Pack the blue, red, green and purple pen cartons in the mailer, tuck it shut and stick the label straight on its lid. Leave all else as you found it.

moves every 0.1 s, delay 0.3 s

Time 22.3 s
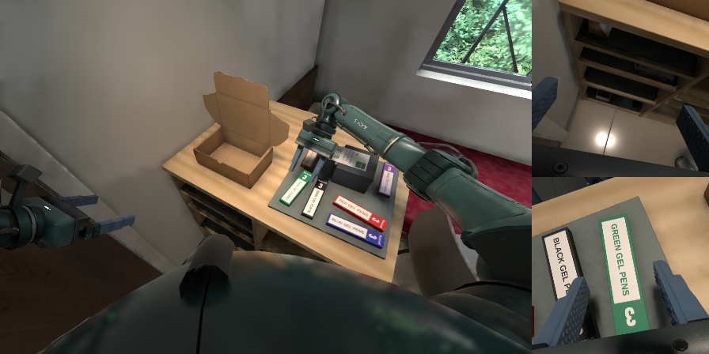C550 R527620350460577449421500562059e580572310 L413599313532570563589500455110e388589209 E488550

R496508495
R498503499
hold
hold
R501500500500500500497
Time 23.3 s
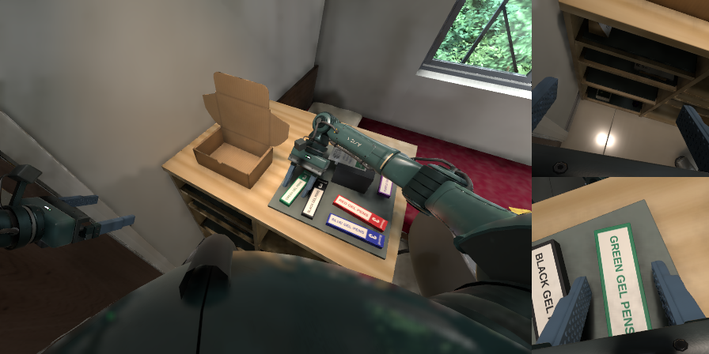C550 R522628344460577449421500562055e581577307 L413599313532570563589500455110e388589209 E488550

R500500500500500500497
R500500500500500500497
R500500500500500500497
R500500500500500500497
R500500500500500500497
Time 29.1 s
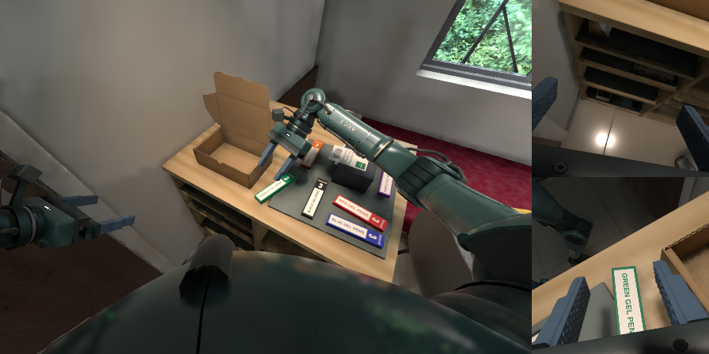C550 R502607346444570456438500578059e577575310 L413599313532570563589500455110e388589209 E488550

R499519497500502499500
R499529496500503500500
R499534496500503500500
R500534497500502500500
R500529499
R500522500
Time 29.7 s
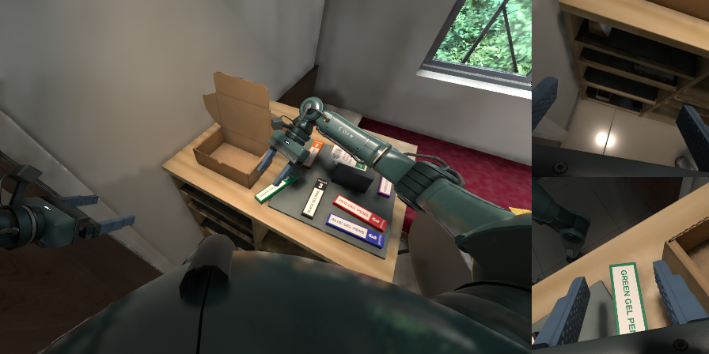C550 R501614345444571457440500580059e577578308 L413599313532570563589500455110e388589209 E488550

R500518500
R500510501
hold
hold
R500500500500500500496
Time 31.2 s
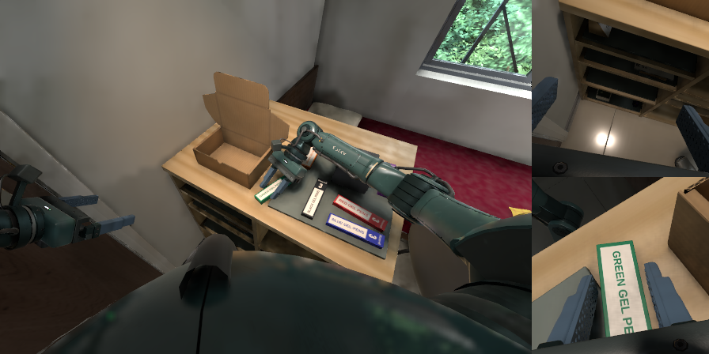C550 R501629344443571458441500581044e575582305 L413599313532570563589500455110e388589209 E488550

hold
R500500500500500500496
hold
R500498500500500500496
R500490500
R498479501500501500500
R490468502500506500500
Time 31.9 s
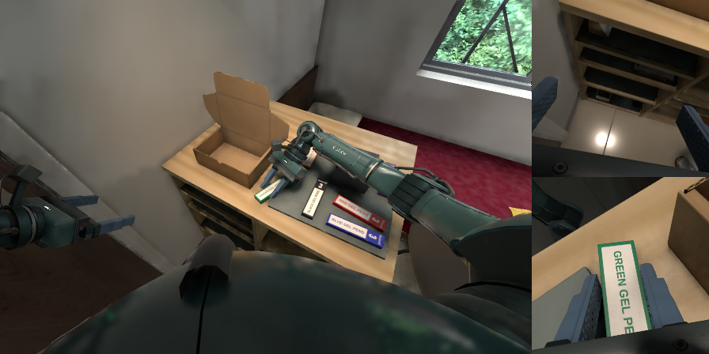C550 R501629344443571458441500581036e575582305 L413599313532570563589500455110e388589209 E488550

R481461504500512500500
R474460506500516500500
R470462509500518500500
R471471513500519500500
R474479516500519501500e491500503
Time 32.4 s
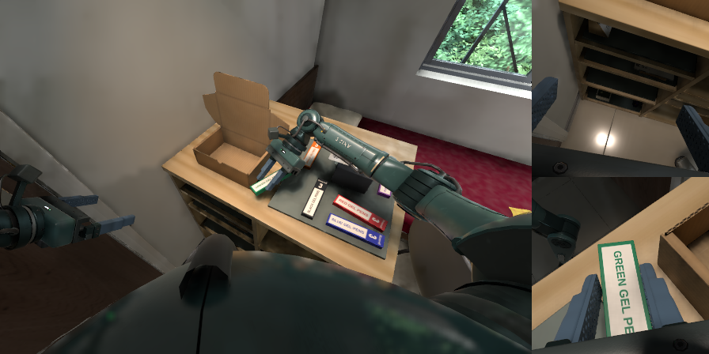C550 R497617345440571463448500586036e577580306 L413599313532570563589500455110e388589209 E488550

R477486520500519501500
R479491524500519500500
R480496526500519500500
R481499527500520500500
R483501528500519500500
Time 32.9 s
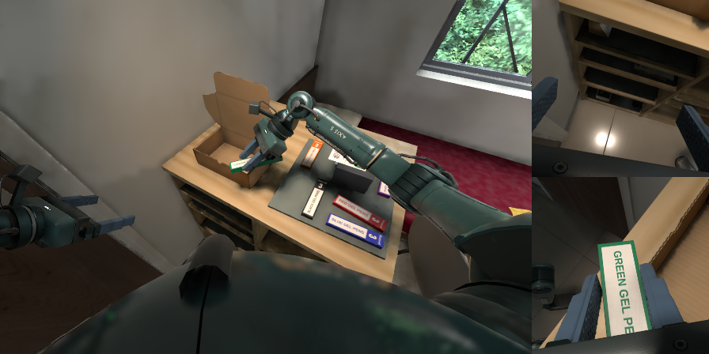C550 R483603352431571485479500598036e574578309 L413599313532570563589500455110e388589209 E488550

R484503529501519500500
R484505529501519500500
R484505530500520500500
R485504530500519500500
R486504528501518500500
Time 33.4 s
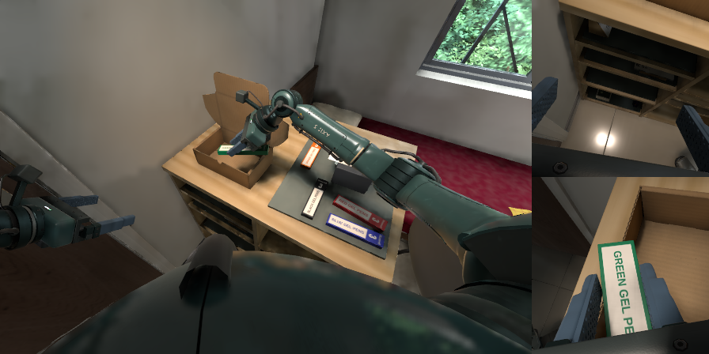C550 R474603367430571510514500599036e567577311 L413599313532570563589500455110e388589209 E488550

R488504524501516499500
R490503519500513500500
R494502512500508500500
R497502507500505500500
R499500504
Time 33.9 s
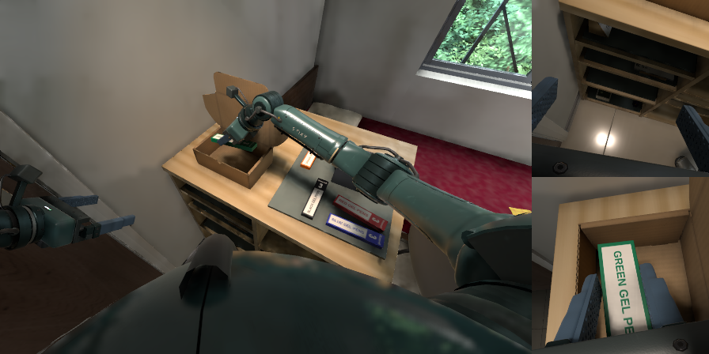C550 R466605382437571532546500589036e556575314 L413599313532570563589500455110e388589209 E488550

hold
hold
hold
R501510500
R501522500
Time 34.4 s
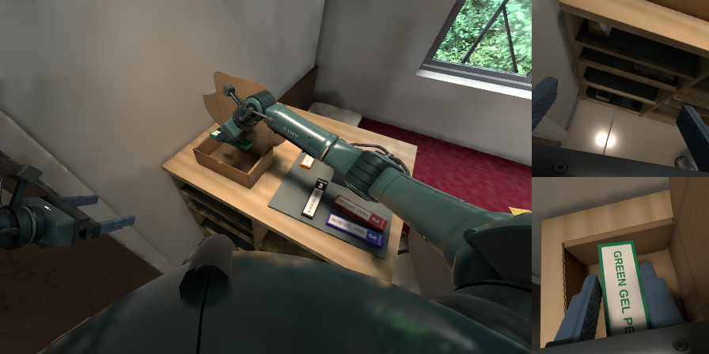C550 R465606386440571537553500585036e552575314 L413599313532570563589500455110e388589209 E488550

R501536499
R501542499
R501540500
R501532500
R500523500
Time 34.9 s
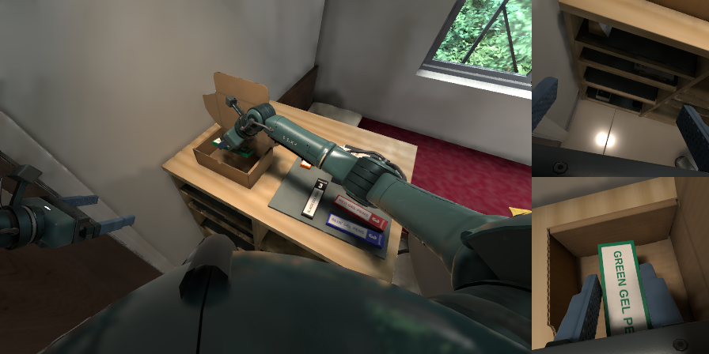C550 R465616386440571537553500585036e551577312 L413599313532570563589500455110e388589209 E488550

R500517500
R500509500
hold
R500502500500500500506
hold
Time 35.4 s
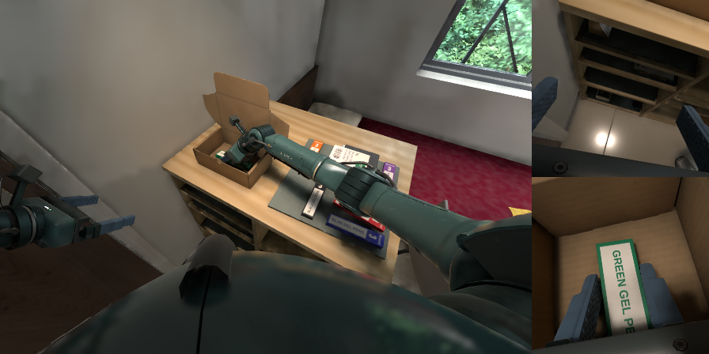C550 R465630386440571537553500585036e548581310 L413599313532570563589500455110e388589209 E488550

hold
hold
R500502500499500499514
R500501500
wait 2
R500499500
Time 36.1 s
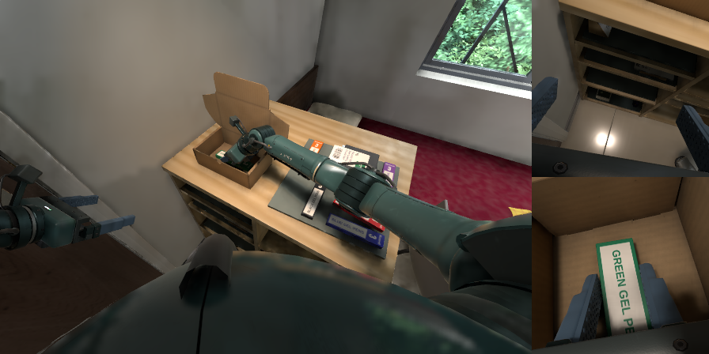C550 R465630386440571537553500585038e548581310 L413599313532570563589500455110e388589209 E488550

hold
R500494500
R500485499
R500473499e507498502
R499461498
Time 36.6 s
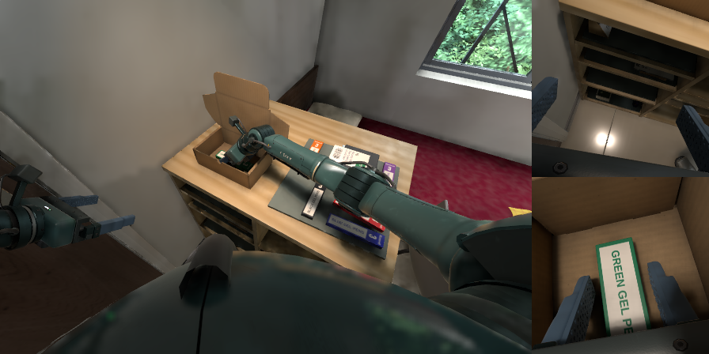C550 R465630386440571537553500585050e547581310 L413599313532570563589500455110e388589209 E488550

R503453495500498500500
R510451490500495499500
R520454484501491497500
R527459478501487496500
R533463474501485496500
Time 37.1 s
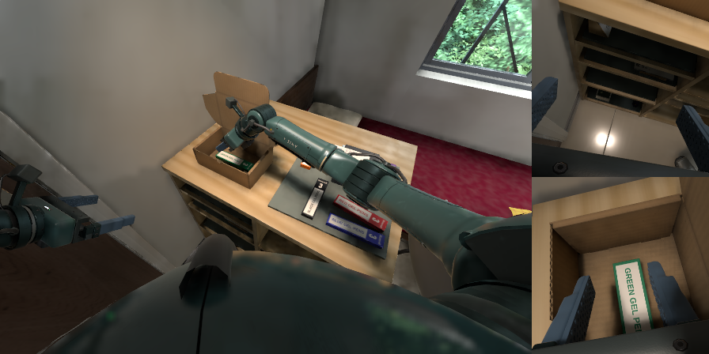C550 R466612384440571536551500586050e552578312 L413599313532570563589500455110e388589209 E488550

R535466473501484496500
R539469474501483495500
R544474478500482495500
R550481481501481494500
R553489485501480494500
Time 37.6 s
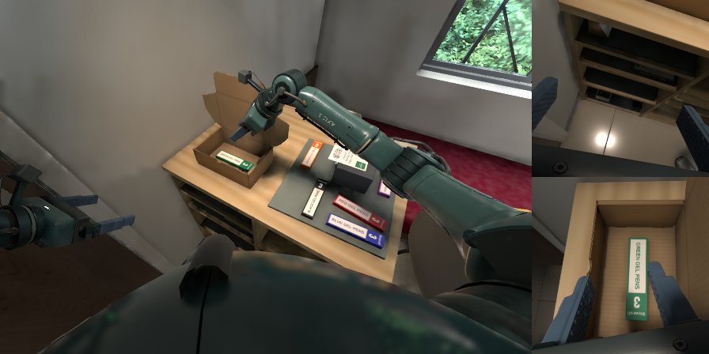C550 R481591372438575524529494595050e570572314 L413599313532570563589500455110e388589209 E488550

R554497488501480495500
R556501492501481495500
R558506494501482495500
R558509496501482495500
R557512498501482494500
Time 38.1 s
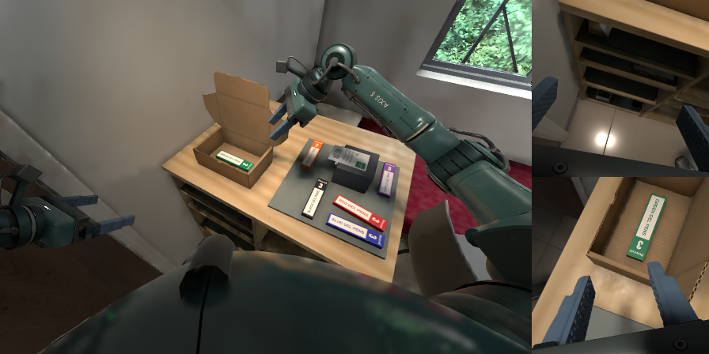C550 R508584363441581505495491599050e588566310 L413599313532570563589500455110e388589209 E488550

R555513500501483494500
R555514501501483495500
R556516501501484495500
R556517501501484495500
R555517502501484495500
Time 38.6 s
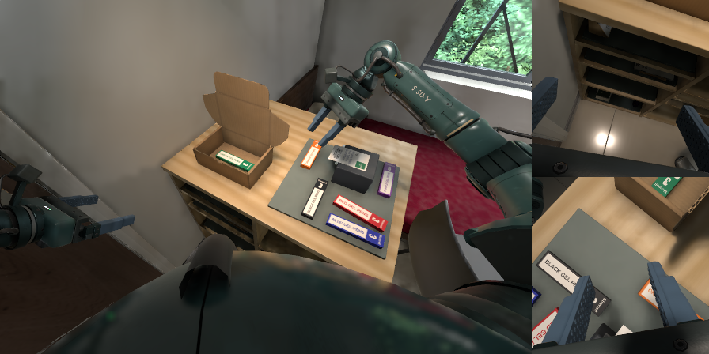C550 R538589361450586489463491593050e600561304 L413599313532570563589500455110e388589209 E488550

R555516503501483495500
R555516502502483495500
R555517502502484495500
R555516503502484495500
R554516503502484495500
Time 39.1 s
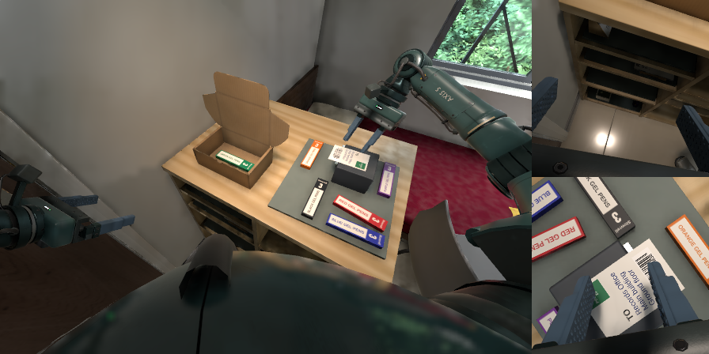C550 R564597361461590478440493579050e605558301 L413599313532570563589500455110e388589209 E488550

R552516503502485495500
R544513502501487495500
R531509502501490496500
R520506502501493497500
R513504501501496498500
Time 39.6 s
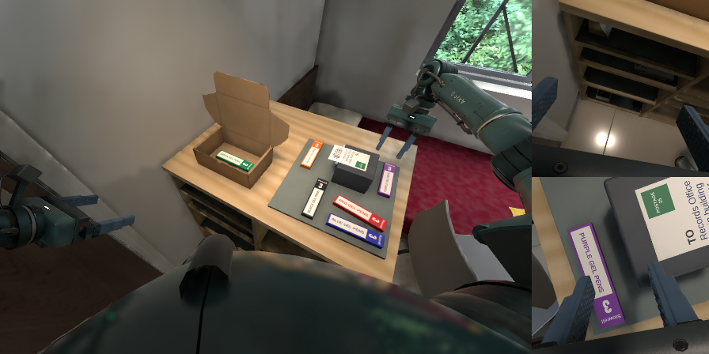C550 R596606362477593471418498557050e605555302 L413599313532570563589500455110e388589209 E488550

R508503501
R504501501500499500500
hold
R499500500
hold
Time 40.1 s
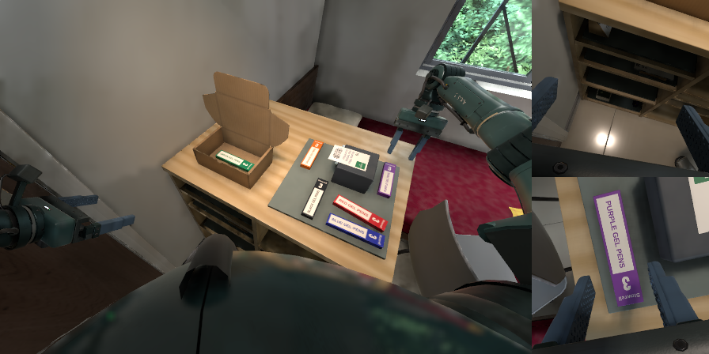C550 R604609362483594470413500549050e603553304 L413599313532570563589500455110e388589209 E488550

hold
R498507496
R496516491
R494526486
R493532484
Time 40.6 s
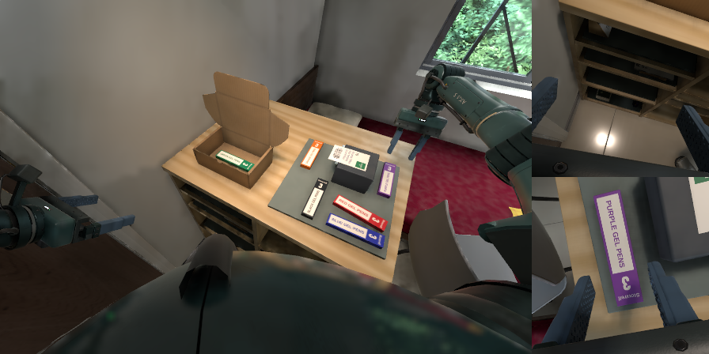C550 R604609362483594470413500549050e603553305 L413599313532570563589500455110e388589209 E488550

R494531486
R495527489
R496521493
R497517495
R498510497
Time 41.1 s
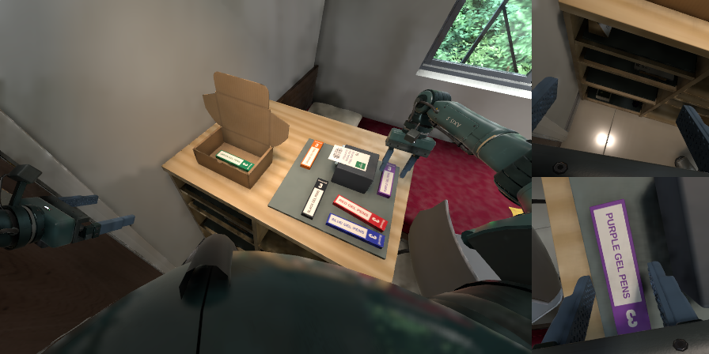C550 R601623356483594470413500549050e607559298 L413599313532570563589500455110e388589209 E488550

hold
hold
hold
R500499500500500500496
hold
R500500500500500500496
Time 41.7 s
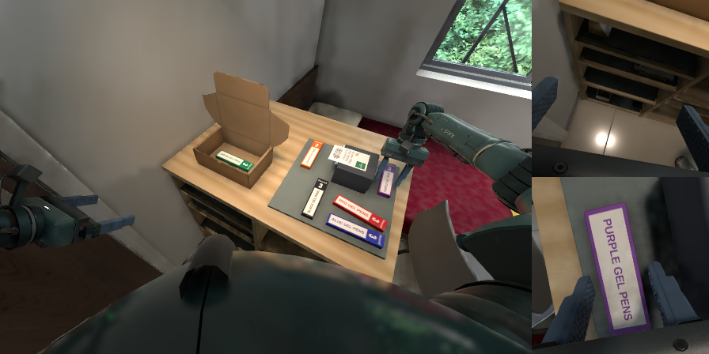C550 R600629354483594470413500549050e608562297 L413599313532570563589500455110e388589209 E488550

R500500500500500500496
R500500500500500500496
R500500500500500500496
R500500500500500500496
R500500500500500500496
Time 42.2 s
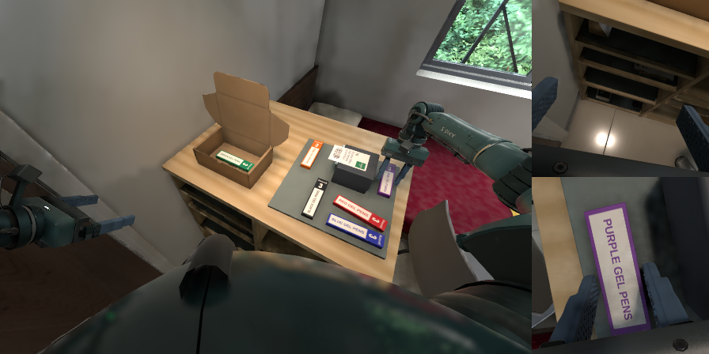C550 R600629354483594470413500549040e608562296 L413599313532570563589500455110e388589209 E488550

R500500500500500500496
hold
R500495500500500500496
R500487500
R500474501
R500462500
R498453500
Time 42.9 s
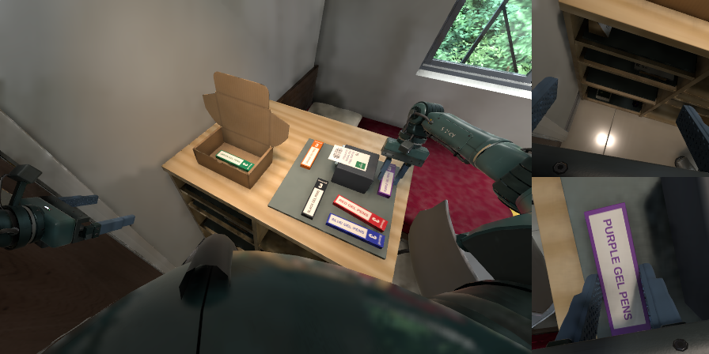C550 R600628353483594470413500549035e608562296 L413599313532570563589500455110e388589209 E488550

R494449500500502500500
R481456500500506500500
R464470499499511500500
R451484499499515500500e496506502
R445493500500517500500
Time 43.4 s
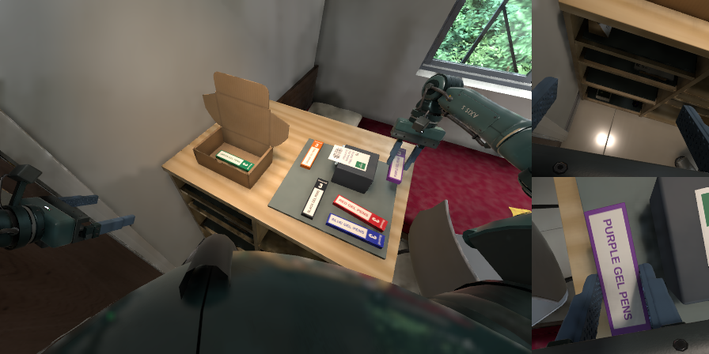C550 R599608354483594471413500550035e612555295 L413599313532570563589500455110e388589209 E488550

R444498500500518501500
R444498500500518501500
R445499499499518500500
R444498500500518500500
R444499500500518501500
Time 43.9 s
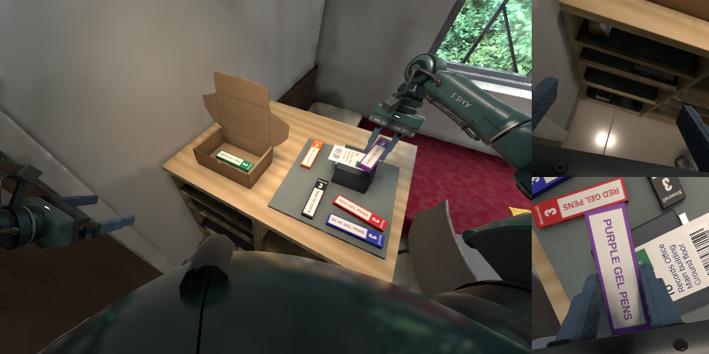C550 R575599354476594476429500571035e610556296 L413599313532570563589500455110e388589209 E488550

R445498500500518501500
R445499501500518500500
R445499502500518500500
R445499503500518500500
R445500504500519500500
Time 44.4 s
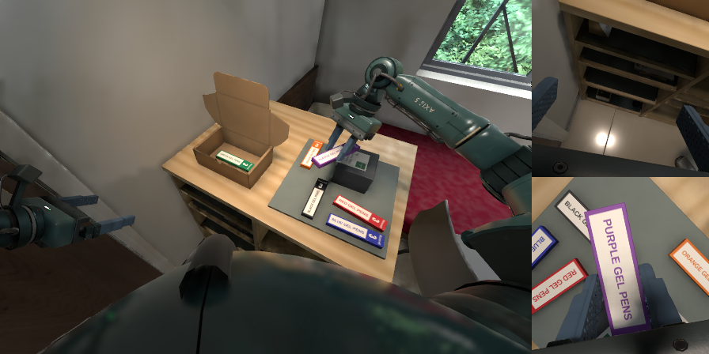C550 R545599354469594485455500589035e603561301 L413599313532570563589500455110e388589209 E488550

R445500506500519500500
R447501508500519500500
R448502510500519500500
R449503512501519500500
R451504515501519500500
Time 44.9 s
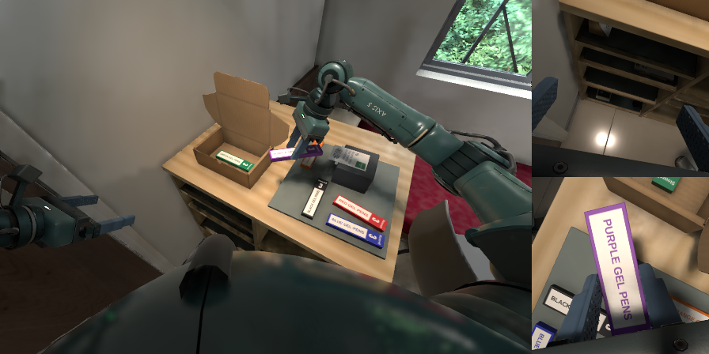C550 R516598357466594495487500599035e588566310 L413599313532570563589500455110e388589209 E488550

R454506519500519500500e456502509
R456508525500519501500
R460511530501519500500
R465511530501518500500
R469510528501516500500
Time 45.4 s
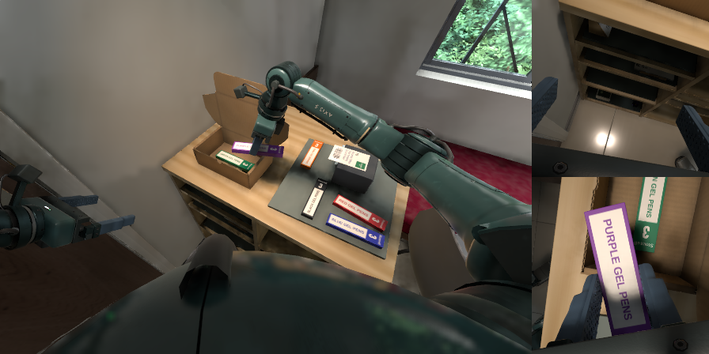C550 R490600364467594507522501598035e566567317 L413599313532570563589500455110e388589209 E488550

R477508522501513500500
R485505516501509500500
R493503509
R497501504500502501500
hold
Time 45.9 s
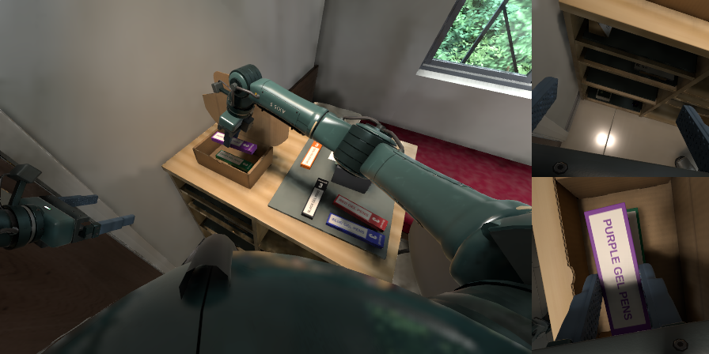C550 R473605377470594516548500588035e544562319 L413599313532570563589500455110e388589209 E488550

R500500500500500500500
hold
R501505501
R502513502
R502524503
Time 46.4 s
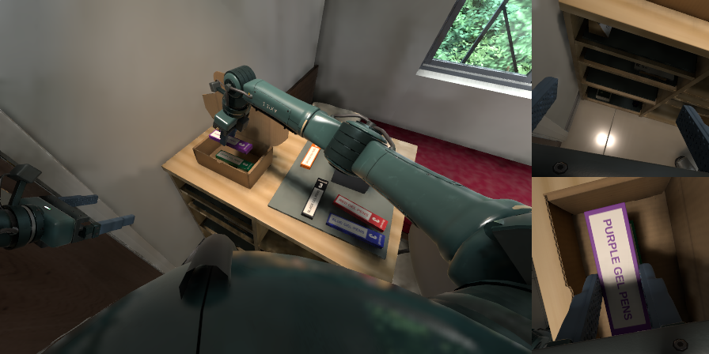C550 R470606381471594518553500585035e540561319 L413599313532570563589500455110e388589209 E488550

R502532504
R502534503
R501530501
R500522500
R500517500
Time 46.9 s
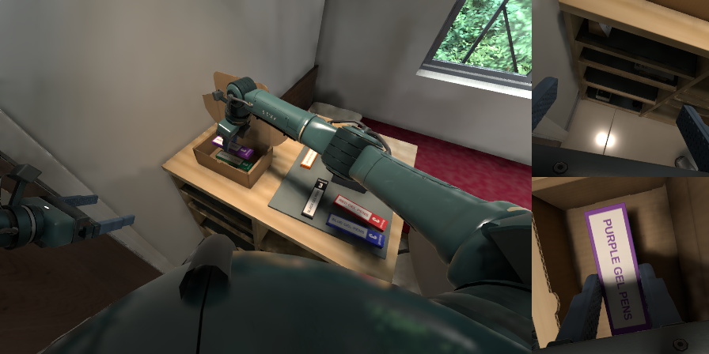C550 R471615382471594518553500585035e539563318 L413599313532570563589500455110e388589209 E488550

R500511500
hold
hold
hold
R500500501500500500515
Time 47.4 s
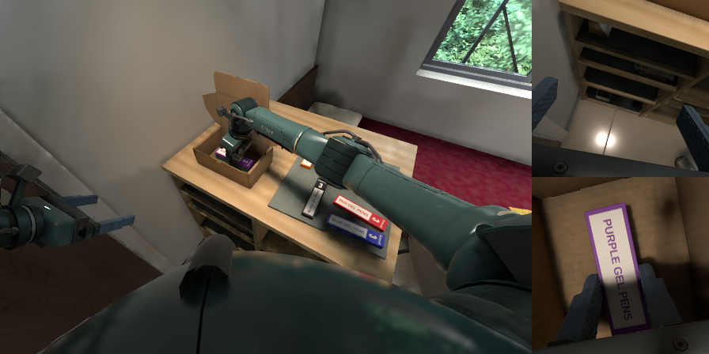C550 R471627382471594518553500585035e536567316 L413599313532570563589500455110e388589209 E488550

hold
R500499500
hold
hold
hold
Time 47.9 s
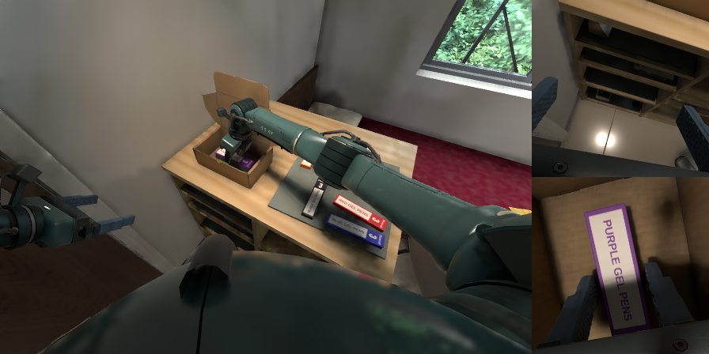C550 R471627382471594518553500585045e535567316 L413599313532570563589500455110e388589209 E488550

R500498500
R499489499
R500478499
R503466496
R508460493500500501500e523498505
R522471486501501502500
R536488479502501503500
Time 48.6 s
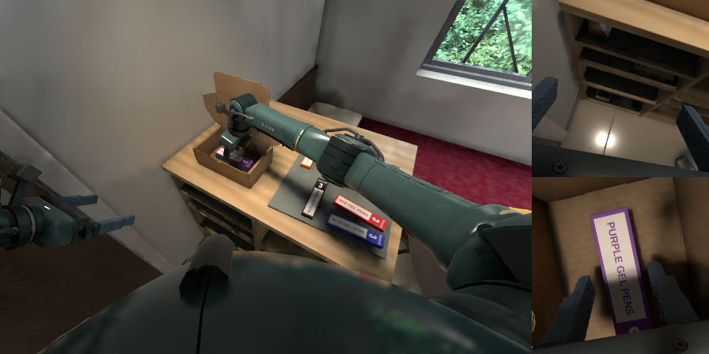C550 R471622382471594518553500585050e537566317 L413599313532570563589500455110e388589209 E488550

R546499473502502504500
R548502471502502505500
R549503471503501505500
R550503471503501505500
R551503471502501505500
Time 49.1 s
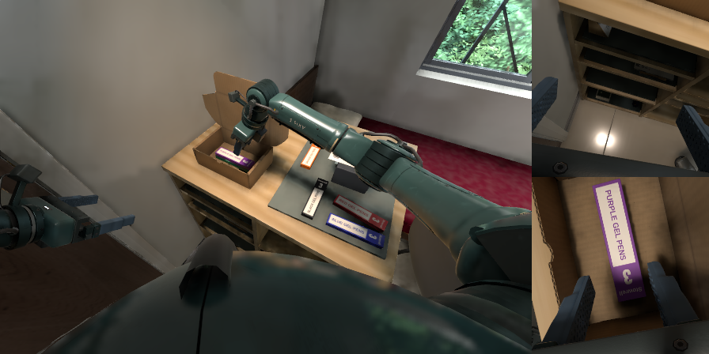C550 R484610374468592522555499584050e560571316 L413599313532570563589500455110e388589209 E488550

R550503471502502505500
R549503472503502505500
R549503472503501505500
R550503472502501505500
R550503472502502504500
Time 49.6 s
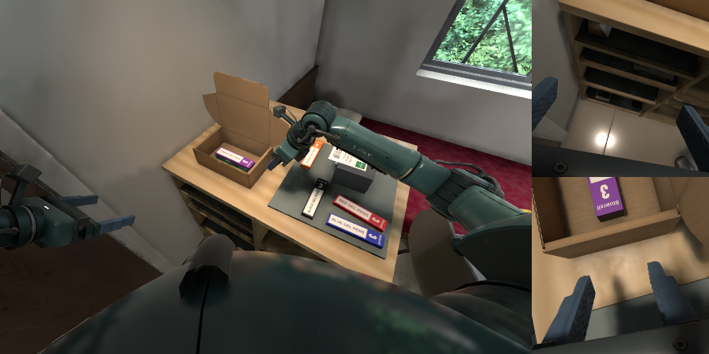C550 R510611358460587529557499582050e593576301 L413599313532570563589500455110e388589209 E488550

R549502473503502504500
R549502473503502505500
R550501472503502505500
R549501473503501505500
R540500478502501504500
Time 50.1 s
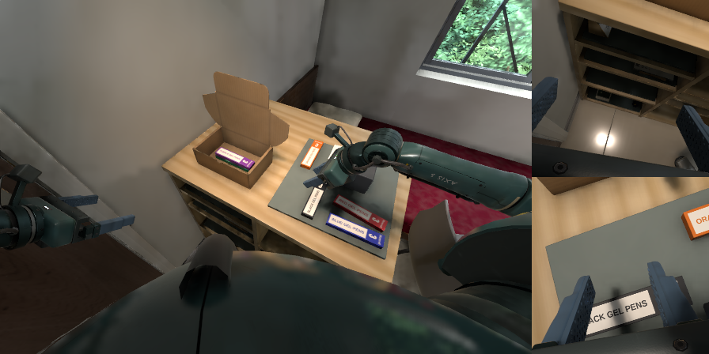C550 R536612343454582535560499580050e620562278 L413599313532570563589500455110e388589209 E488550

R529500485502501502500
R522500488502501502500
R522501488501501502500e499475491
R523501489501501502500
R523500490502501502500
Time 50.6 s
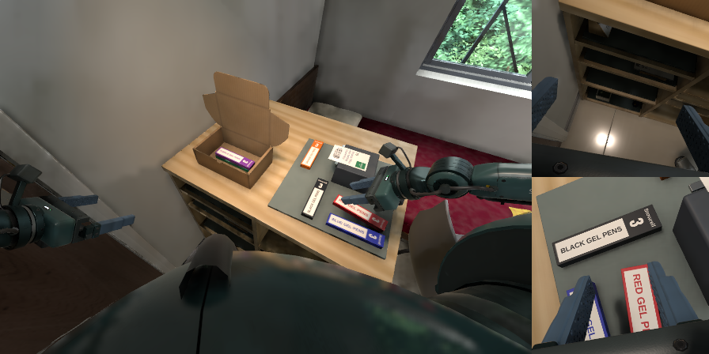C550 R556612331449577539561500579050e629528264 L413599313532570563589500455110e388589209 E488550

R522501489502501502500
R522500488
R520501487501500502500e502500476
R517501489501500502500
R514501492501500502500
